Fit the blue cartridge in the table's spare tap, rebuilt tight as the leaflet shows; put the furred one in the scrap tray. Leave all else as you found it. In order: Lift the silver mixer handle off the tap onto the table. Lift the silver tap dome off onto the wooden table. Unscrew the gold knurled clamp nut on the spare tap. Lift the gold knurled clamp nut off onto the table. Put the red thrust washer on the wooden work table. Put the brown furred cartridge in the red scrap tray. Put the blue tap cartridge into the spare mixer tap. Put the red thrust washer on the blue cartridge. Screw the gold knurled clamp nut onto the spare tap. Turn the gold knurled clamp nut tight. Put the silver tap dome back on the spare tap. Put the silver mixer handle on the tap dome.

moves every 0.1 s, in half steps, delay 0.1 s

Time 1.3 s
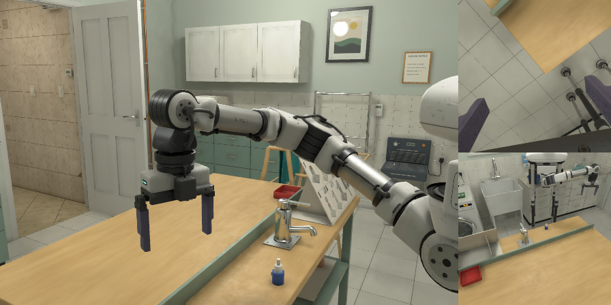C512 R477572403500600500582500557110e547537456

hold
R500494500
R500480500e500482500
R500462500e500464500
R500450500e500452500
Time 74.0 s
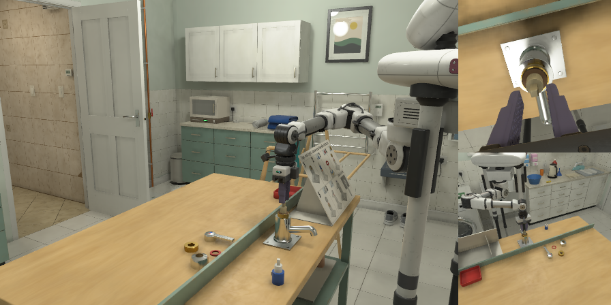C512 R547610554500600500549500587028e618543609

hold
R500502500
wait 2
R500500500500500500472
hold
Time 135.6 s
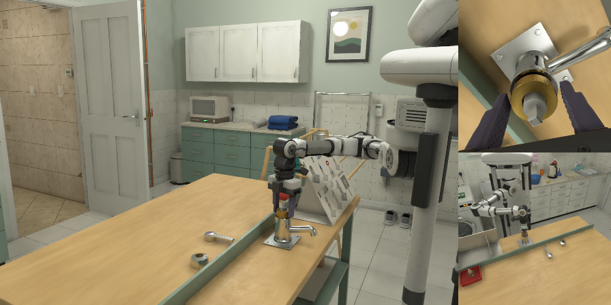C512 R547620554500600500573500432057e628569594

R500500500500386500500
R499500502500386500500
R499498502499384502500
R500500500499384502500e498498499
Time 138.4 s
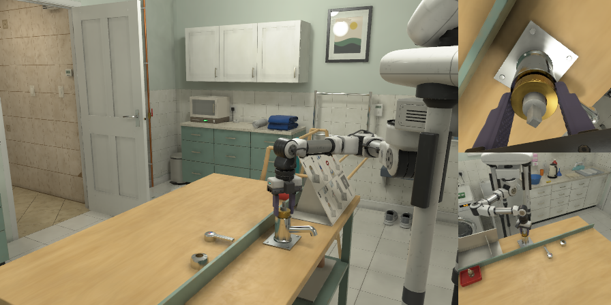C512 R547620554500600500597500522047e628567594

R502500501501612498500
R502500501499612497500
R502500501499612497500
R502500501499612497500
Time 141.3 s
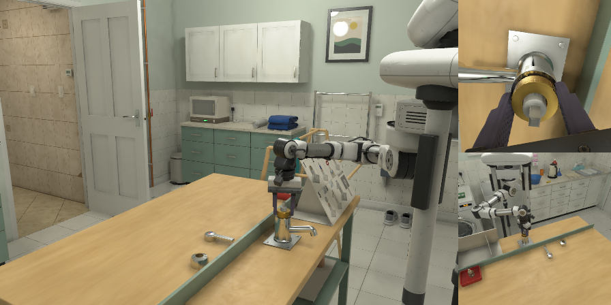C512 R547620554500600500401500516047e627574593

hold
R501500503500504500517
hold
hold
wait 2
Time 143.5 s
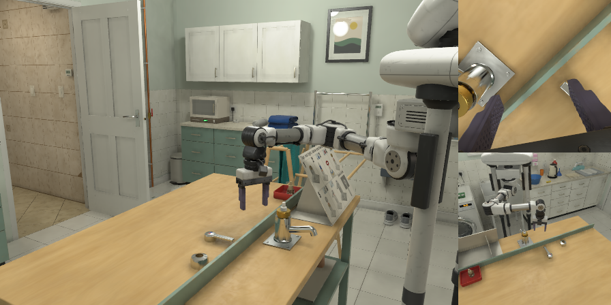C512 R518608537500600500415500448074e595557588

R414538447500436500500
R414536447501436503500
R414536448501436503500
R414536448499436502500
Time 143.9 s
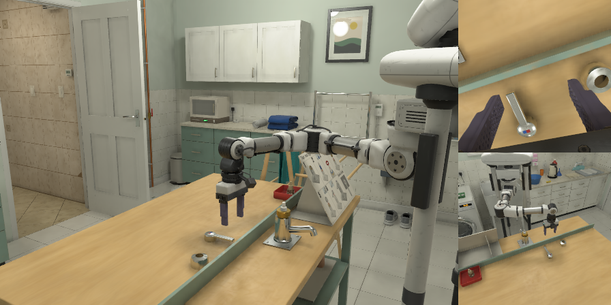C512 R500615526501600500446500416074e576560578

R414538448499434502500
R414538447499436502500
R419540451499440502500
R445550467501458503500e459530449
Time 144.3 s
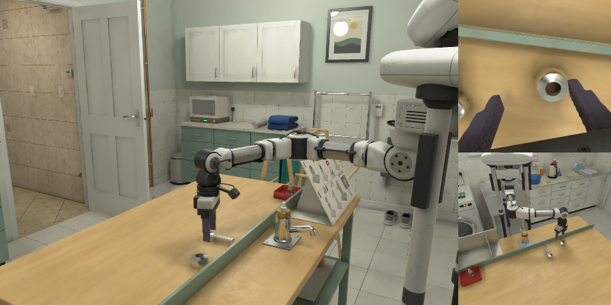C512 R482623515501600500489500401074e560563565

R472556485501478503500
R491540496
R497514501
hold
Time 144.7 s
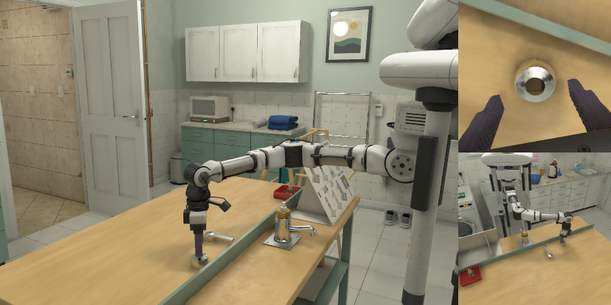C512 R477631512500600500504500400074e554568557

R500500500500500500500
hold
R500502500
R500508500
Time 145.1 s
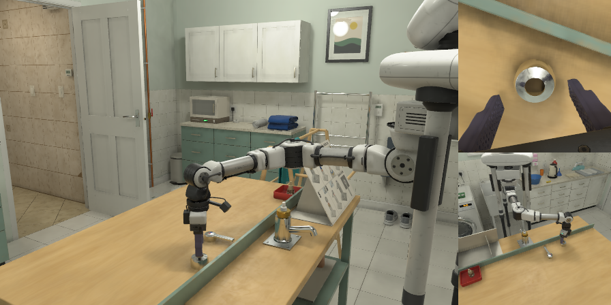C512 R477632512500600500504500400074e554568557

R500518500
R500534500
R500546500
R500548500
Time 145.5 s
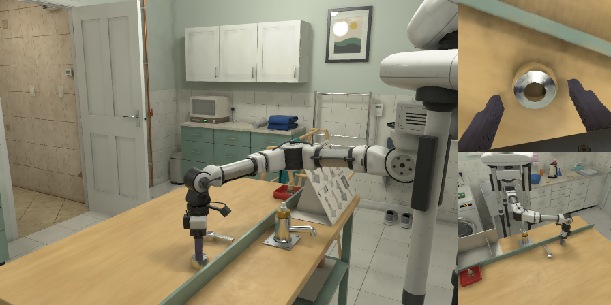C512 R477636512500600500504500400074e554570557

R500542500
R500530500
R500518500
R500508500
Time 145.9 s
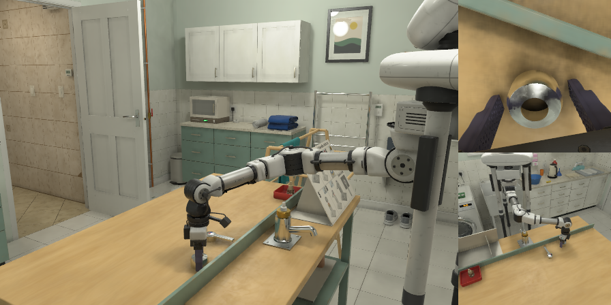C512 R477644512500600500504500400074e554574556

hold
hold
R502500501500500500460
R500500500500500500460
R500500500500500500460
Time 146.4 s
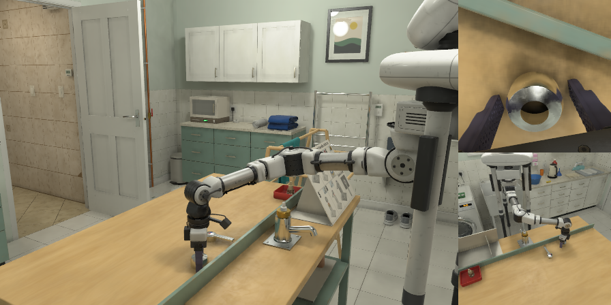C512 R477645512500600500504500400074e554575556

hold
R500500500500500500460
R500500500500500500460
R500500500500500500490
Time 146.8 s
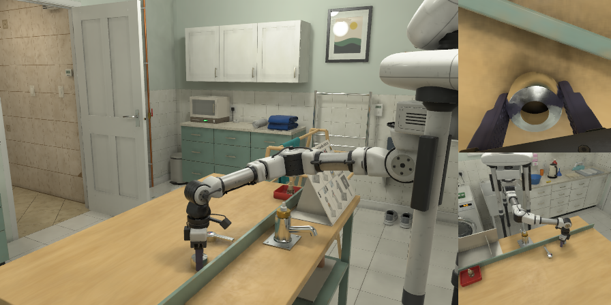C512 R477645512500600500504500400055e554575556

R500500500500500500490
R500500500500500500490
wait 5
R500482500
R502460501
R503430503500498500500
R510412507500494500500
R530414520500480500500
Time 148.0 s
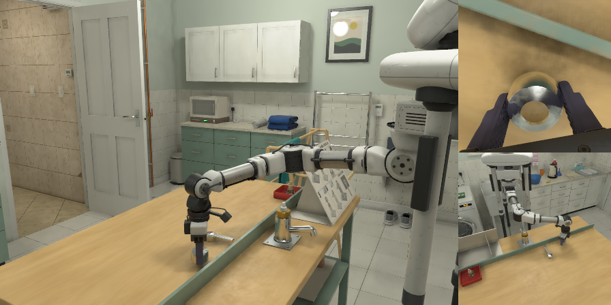C512 R477637512500600500504500400055e555571557

R557430534498468499500
R575448547498456499500
R586456553499450497500e573486572
R591460556501446498500
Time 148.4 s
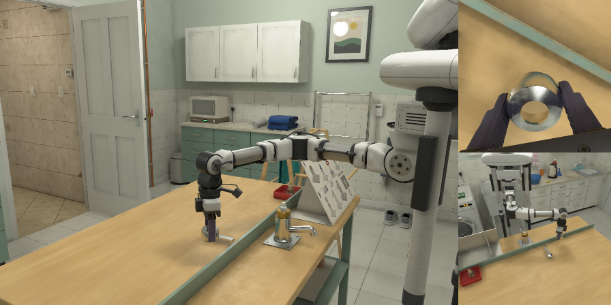C512 R487622518499600500524500403055e563563568

R593460557499446497500
R593460557498446499500
R592460559498446499500
R592460559500446500500
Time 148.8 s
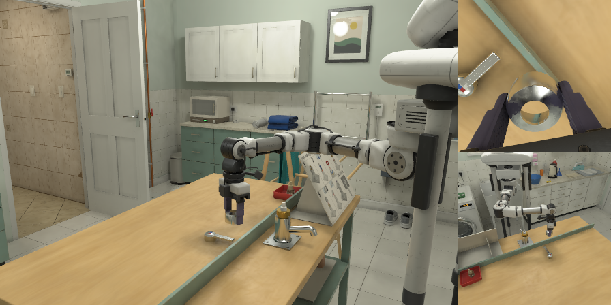C512 R506614529500600500559500419055e580560581

R593462557501446498500
R593466557501446498500
R595474558499446497500e604502531
R596484560498446499500e611512525
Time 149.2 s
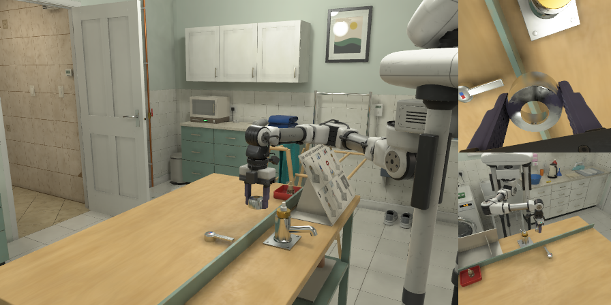C512 R525606541500600500584501446055e600556590

R595494558498448499500e612520519
R577510548500456500500
R557528534501468498500
R531544518501482498500
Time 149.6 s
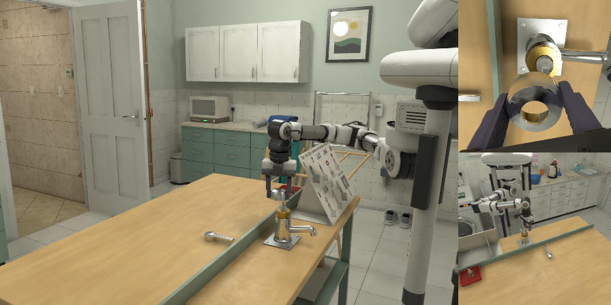C512 R543605552499600500598501479055e622560594

R509544509
R500536500
R498522499
R500510500
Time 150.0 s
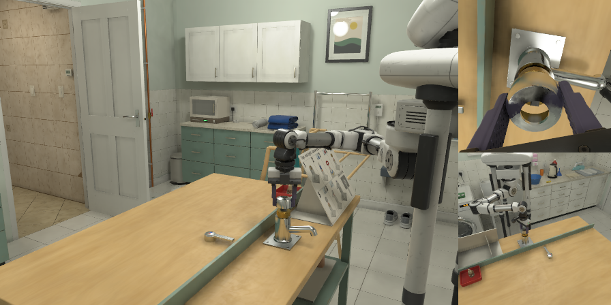C512 R547613554500600500599500487055e627564594

hold
R500500500
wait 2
R500504500
R500506500
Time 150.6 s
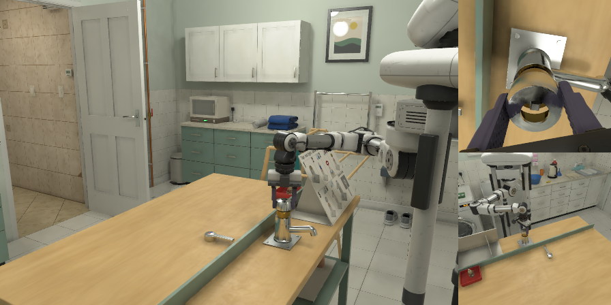C512 R547615554500600500599500487055e627565594

R501510498
R501510498
R500512500
R500512500
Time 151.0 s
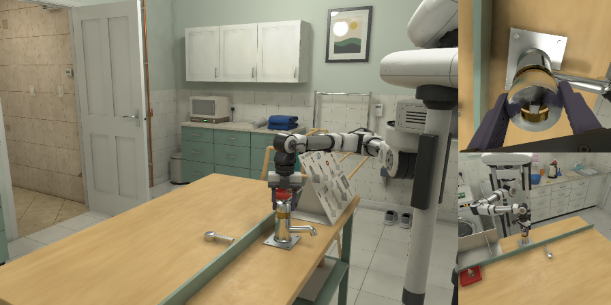C512 R547616554500600500599500487055e627566594

R500512500
R500510500
R500510500
R500512500
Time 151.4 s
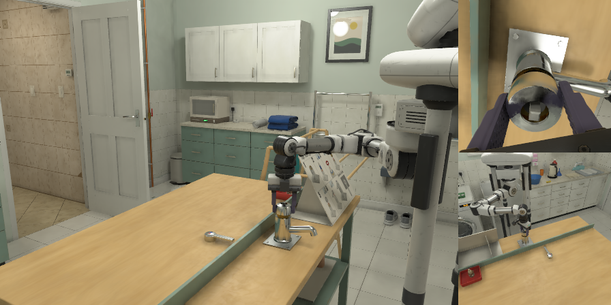C512 R547619554500600500599500487055e628567594

R500512500
R500512500
R500508500
R501504498
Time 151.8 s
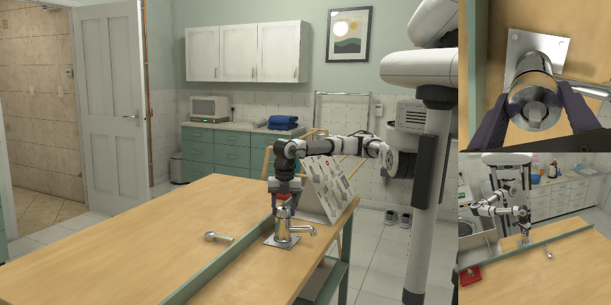C512 R547621554500600500599500487055e628568594

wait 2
R501504498
R501508498
R501512498
R501516498
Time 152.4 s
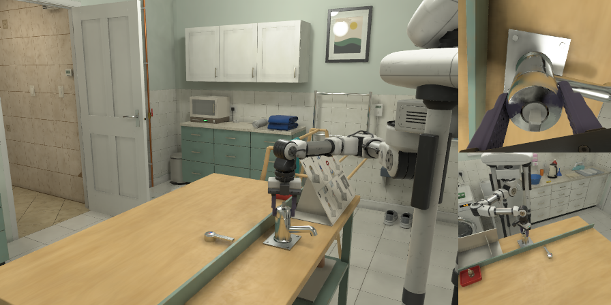C512 R547621554500600501599500487055e628568594

R501518498
R501520498
R501520498
hold
